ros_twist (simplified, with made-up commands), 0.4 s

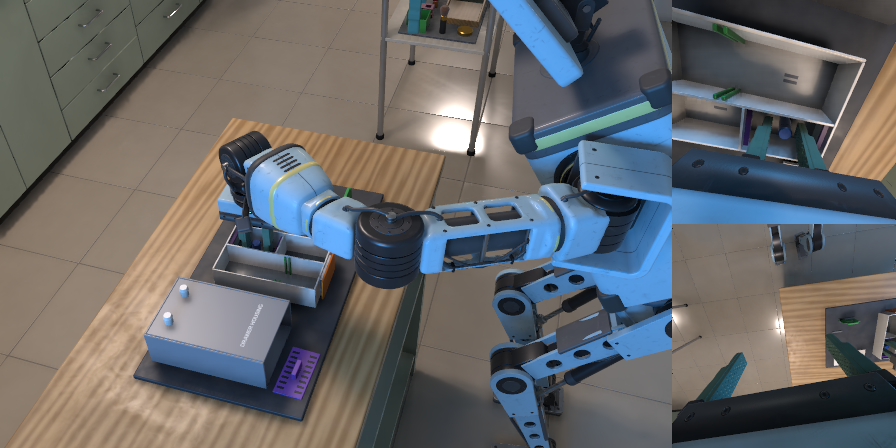R 406 -148 335, 0 0 -100, 0 100 0, 110. L 640 232 38, 0 1 -100, 100 -8 0, 32. Base. Camera 306 1096 981, 15 -70 -70, -98 -20 -1

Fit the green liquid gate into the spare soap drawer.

right_twist: {linear: {x: 0.000, y: 0.000, z: 0.000}, angular: {x: 0.00, y: 0.00, z: 0.00}}
right_gripper: {position: 0.110}
left_twist: {linear: {x: -0.046, y: -0.051, z: 0.121}, angular: {x: 0.00, y: 0.00, z: 0.00}}
left_gripper: {position: 0.032}
cmd_vel: {linear: {x: 0.000, y: 0.000}, angular: {z: 0.000}}
